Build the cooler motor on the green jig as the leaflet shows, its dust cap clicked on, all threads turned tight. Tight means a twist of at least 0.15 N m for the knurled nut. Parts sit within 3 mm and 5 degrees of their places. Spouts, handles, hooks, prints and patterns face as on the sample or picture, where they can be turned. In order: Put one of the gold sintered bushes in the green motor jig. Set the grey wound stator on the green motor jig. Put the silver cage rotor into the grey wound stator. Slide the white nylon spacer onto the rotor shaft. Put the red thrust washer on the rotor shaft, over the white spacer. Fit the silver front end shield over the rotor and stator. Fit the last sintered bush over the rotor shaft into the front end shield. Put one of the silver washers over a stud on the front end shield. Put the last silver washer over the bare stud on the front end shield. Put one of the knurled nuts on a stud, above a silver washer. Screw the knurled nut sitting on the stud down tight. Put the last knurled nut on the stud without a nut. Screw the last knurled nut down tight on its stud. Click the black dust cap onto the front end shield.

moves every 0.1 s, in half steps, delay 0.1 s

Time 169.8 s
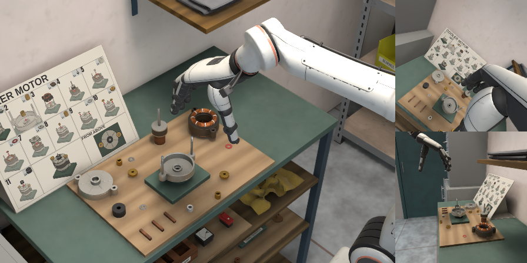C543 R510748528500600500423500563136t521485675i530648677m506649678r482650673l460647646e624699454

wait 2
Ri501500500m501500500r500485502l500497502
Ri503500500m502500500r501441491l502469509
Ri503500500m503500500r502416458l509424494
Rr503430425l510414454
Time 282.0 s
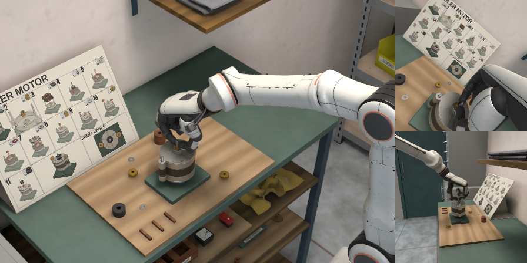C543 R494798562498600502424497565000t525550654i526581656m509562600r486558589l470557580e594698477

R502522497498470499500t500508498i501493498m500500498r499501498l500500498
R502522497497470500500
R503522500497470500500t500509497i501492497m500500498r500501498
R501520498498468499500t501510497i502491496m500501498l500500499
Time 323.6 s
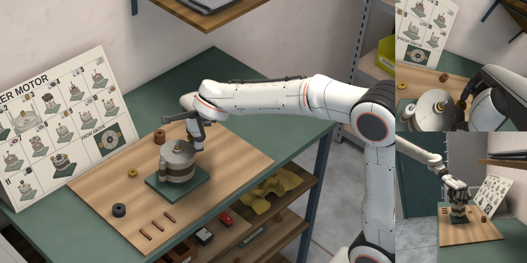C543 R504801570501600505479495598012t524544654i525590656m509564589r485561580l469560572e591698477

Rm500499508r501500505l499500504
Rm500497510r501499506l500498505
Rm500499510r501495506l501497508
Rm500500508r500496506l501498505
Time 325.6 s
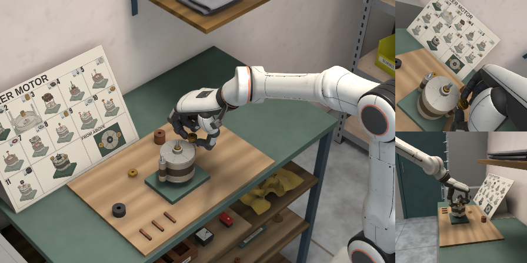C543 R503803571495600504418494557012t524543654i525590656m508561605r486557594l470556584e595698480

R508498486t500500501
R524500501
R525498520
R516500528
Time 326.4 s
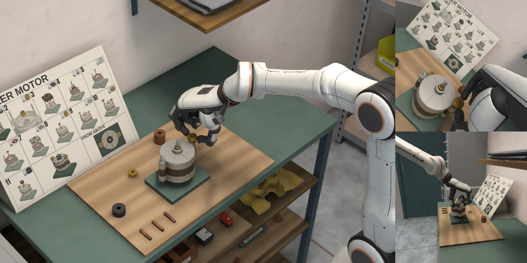C543 R504803574496600503418495557012t524542655i525591657m508561605r486557594l470556584e594699482

R490498471t502502499
R502500471
R518500484t502504499
R527500495
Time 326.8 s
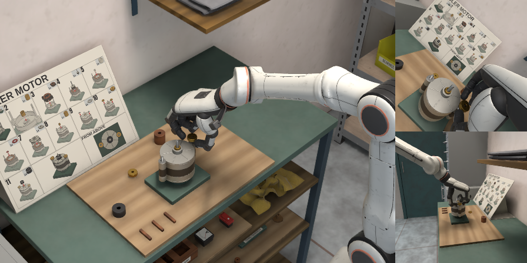C543 R503803570495600504418494557014t524542655i524594658m508561605r486557594l470556584e595698480

R524502511t500501500i501495498
R513500526t500499500i501495498
R499500524i501494497
R486498514i500495498
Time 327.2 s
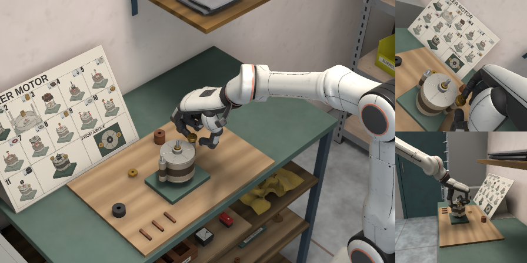C543 R506803573495600503418494557011t525543655i525591657m508561605r486557594l470556584e596698480

R475496496i499500500
R478498480
R490498471i500501501
R504500472t501505499
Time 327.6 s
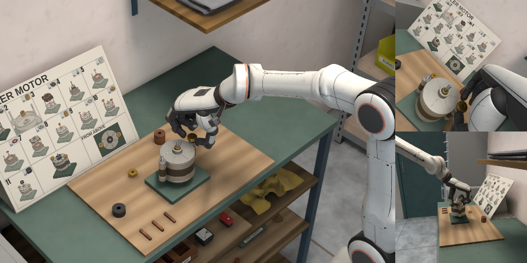C543 R502803571495600503418494557015t524539655i525590656m508561605r486557594l470556584e594699481

R520500485t501504499
R527500501t500501500
R525500520
R516500528
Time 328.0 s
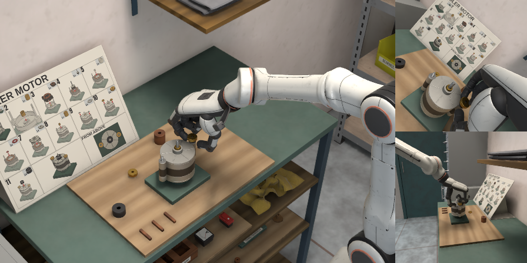C543 R505803570495600504418494557013t525543655i525594658m508561605r486557594l470556584e596698478

R500500526
R484500513i500497499
R475498496i500499499
R478498480
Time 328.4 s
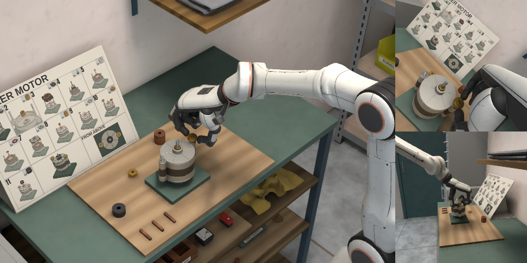C543 R504803574496600503418495557013t524542655i525591657m508561605r486557594l470556584e594699482

R490498471
R503500474
R518498486t502504499
R527498501t501501500
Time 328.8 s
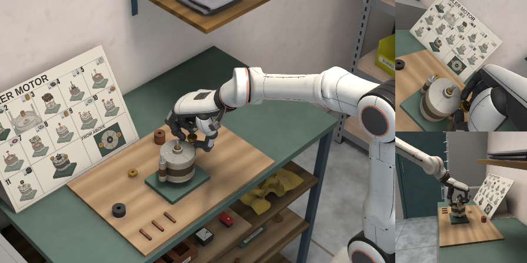C543 R503803569495600504418494557012t524543655i525590656m508561605r486557594l470556584e595698479

R524500519
R516500528t500499500i500497500
R500500526i500496499
R484500513i500497500
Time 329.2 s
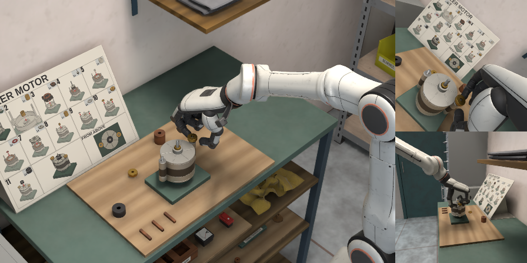C543 R506803573495600503418494557012t525543655i525591657m508561605r486557594l470556584e596698480

R474498495i500499500
R478498480
R490498471
R504498472t501505499
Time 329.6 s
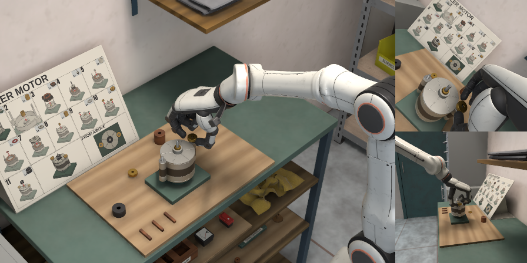C543 R502803571495600503418494557016t523539655i525591657m508561605r486557594l470556584e594699481

R520498485t501505499
R525502497t500502500i501496498
R523502513t500499500
R513498526i501495497
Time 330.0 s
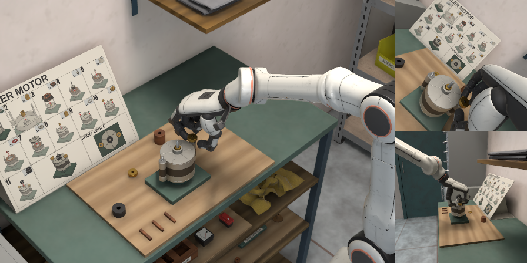C543 R505803570495600504418494557012t525544654i524594658m508561605r486557594l470556584e596698479

R499498524i501494497
R484498513i500497499
R475498496i500500501
R478500480i499501501
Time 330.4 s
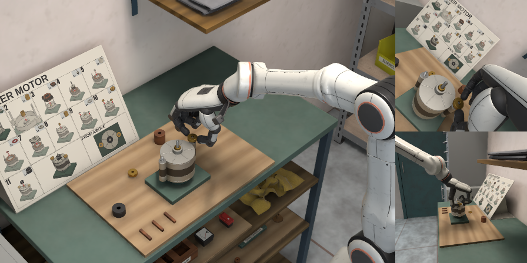C543 R504803574495600503418494557011t524542654i525589655m508561605r486557594l470556584e594699482

R490498471t502503500
R502500471
R518500484t502505499
R527498501
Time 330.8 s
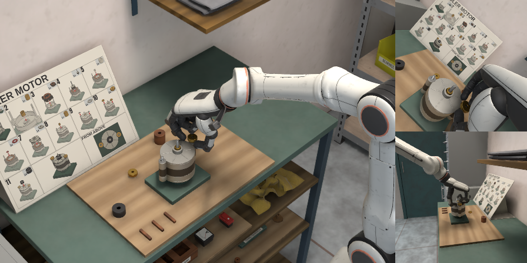C543 R502803569495600504418494557012t524542655i525590656m508561605r486557594l470556584e595698479

R525498520t499500500
R516500528t499499500
R499500524
R483500515
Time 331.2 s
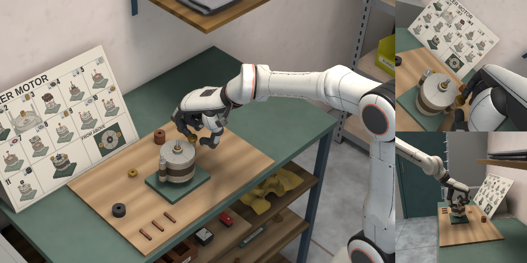C543 R506803573495600503418494557012t524543654i524592657m508561605r486557594l470556584e596698480

R475498496
R478498480i500499500
R488498470t502502500
R502500471t504505500
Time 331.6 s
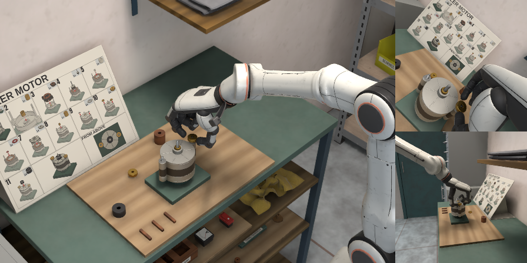C543 R502803572495600503418494557017t522538655i524591657m508561605r486557594l470556584e594699482

R520500485t503505500
R527500495
R523502513t500500499i501495498
R514500521i501495498
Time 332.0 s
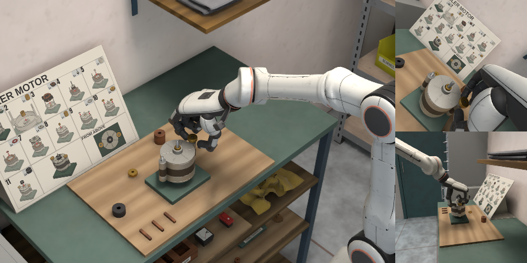C543 R505803570495600504418494557012t525544655i524594658m508561605r486557594l470556584e596698478

R500500510t499499500i501494498
R487498497
R488496493i500497498
Ri500500499
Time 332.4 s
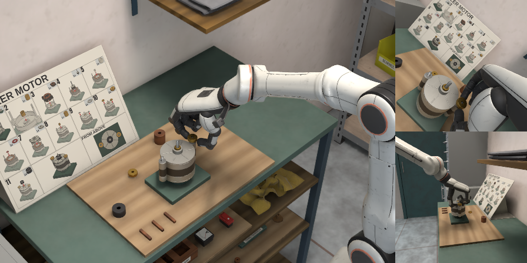C543 R504803571496600503418495557011t524543655i525589656m508561605r486557594l470556584e595698480

Ri500501501
hold
R498500496i499501501
R490498487
R489498481
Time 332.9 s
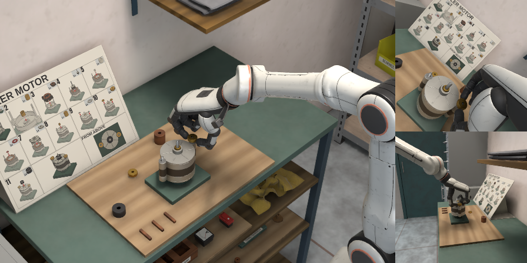C543 R504803571495600503418494557011t524543655i525590657m508561605r486557594l470556584e595698480

R507498488
R521500496
R525500517
R516500528
